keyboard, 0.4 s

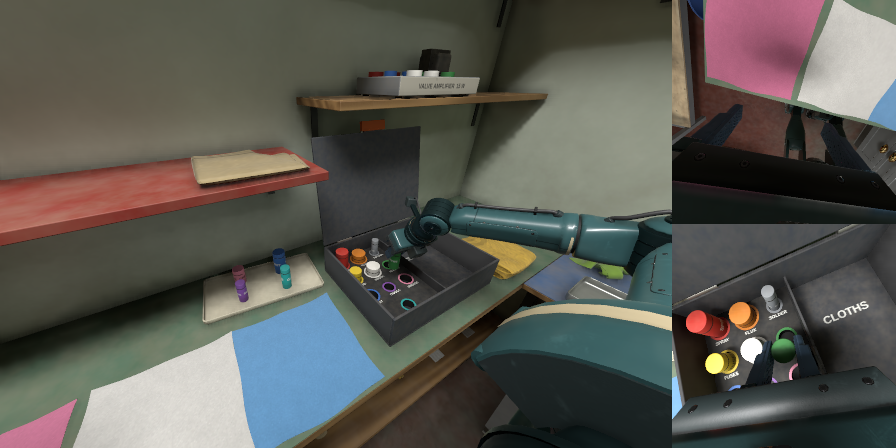R 165 406 546, -21 82 53, 93 0 36, 28. L -390 287 15, 0 100 0, 84 0 55, 110. Base. Head -33 30. Camera 497, 0 50 87, 100 0 0

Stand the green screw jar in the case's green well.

R> a6 f5 w19 x5
